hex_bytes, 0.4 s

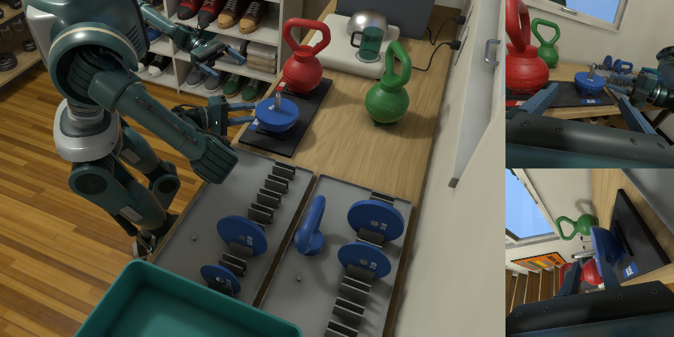R -7 771 957, 95 10 31, -8 99 -8, 34. L -74 740 1140, 73 11 -67, -67 1 -74, 110. Base. Camera 1712, 0 72 69, 100 0 0

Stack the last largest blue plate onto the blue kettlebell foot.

A236828AD53392C64BB0F800800800800800800000800800800
